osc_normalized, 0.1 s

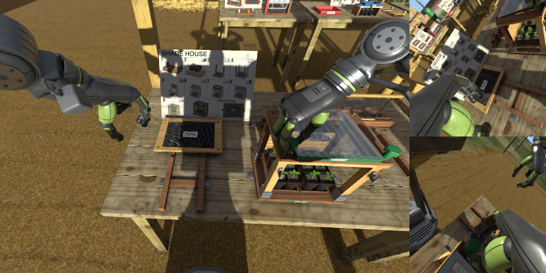R 391 -184 283, -2 0 -100, -24 97 0, 20, tips 15 29 124, 24 65 125, 6 62 125, -10 43 56, -22 42 51. L 383 176 318, 2 3 -100, -81 58 1, 44, tips 16 -17 124, 24 -76 125, 6 -76 125, -10 -40 66, -21 -39 60. Base. Head 2 48. Camera 101 3 608, 67 3 -74, 4 -100 0

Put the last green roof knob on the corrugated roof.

[0.000, 0.001, -0.008, 0.000, 0.000, 0.000, 0.89, 0.000, 0.000, 0.000, 0.000, 0.000, 0.000, 0.000, 0.000, 0.000, 0.000, 0.000, 0.000, 0.000, 0.000, 0.000, -0.002, 0.000, 0.001, 0.000, 0.000, 0.000, 0.08, 0.000, 0.000, 0.000, 0.000, 0.000, 0.000, 0.000, 0.000, 0.000, 0.000, 0.000, 0.000, 0.000, 0.000, 0.000, 0.000, 0.000, 0.000, 0.000, 0.000]
